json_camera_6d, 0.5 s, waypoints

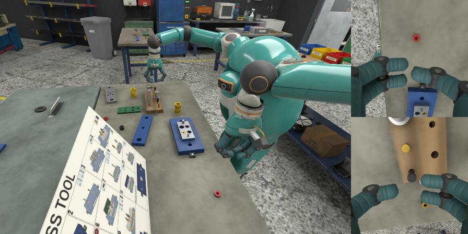R -124 -217 1113, -3 82 57, -100 0 -5, 26, tips 0 -22 129, 12 21 131, -12 21 131. L 164 111 509, -3 82 58, -98 8 -17, 3, tips 0 11 129, 12 -10 131, -12 -10 131. Base. Camera 553, 3 -82 -57
{"right": {"position": [-0.124, -0.217, 1.113], "rotation": [0.047, 0.573, -0.818, -0.999, 0.004, -0.054], "gripper": 0.026, "thumb": [0.000, -0.022, 0.129], "index": [0.012, 0.021, 0.131], "middle": [-0.012, 0.021, 0.131]}, "left": {"position": [0.164, 0.111, 0.509], "rotation": [0.185, 0.571, -0.800, -0.982, 0.081, -0.169], "gripper": 0.003, "thumb": [0.000, 0.011, 0.129], "index": [0.012, -0.010, 0.131], "middle": [-0.012, -0.010, 0.131]}, "base": [0.000, 0.000, 0.000]}

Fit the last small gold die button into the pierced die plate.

{"right": {"position": [-0.164, -0.232, 1.225], "rotation": [0.016, 0.578, -0.816, -0.999, -0.014, -0.030], "gripper": 0.027, "thumb": [0.000, -0.023, 0.130], "index": [0.012, 0.021, 0.131], "middle": [-0.012, 0.021, 0.131]}, "left": {"position": [0.164, 0.111, 0.509], "rotation": [0.185, 0.571, -0.800, -0.982, 0.082, -0.169], "gripper": 0.003, "thumb": [0.000, 0.011, 0.129], "index": [0.012, -0.009, 0.131], "middle": [-0.012, -0.010, 0.131]}, "base": [0.000, 0.000, 0.000]}
